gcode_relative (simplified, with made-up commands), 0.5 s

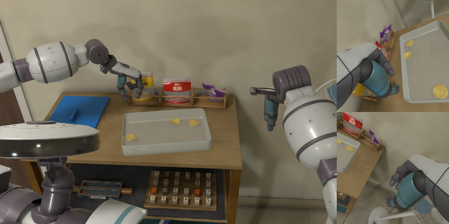R 740 -423 228, 0 0 -100, 98 20 0, 31, tips 22 32 153, 30 84 155, 6 83 154. L 841 165 149, -2 -1 -100, -70 71 1, 13, tips 21 -34 154, 23 -81 154, 9 -54 93. Camera -256 -485 947, 75 33 -58, 38 -93 -4

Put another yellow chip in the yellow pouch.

T1 G91 G1 X0.0 Y-0.1 Z0.0 A0.0 B0.0 C0.0 S30.8
T2 G91 G1 X-45.4 Y-16.3 Z-13.2 A-1.0 B5.0 C-19.3 S12.7
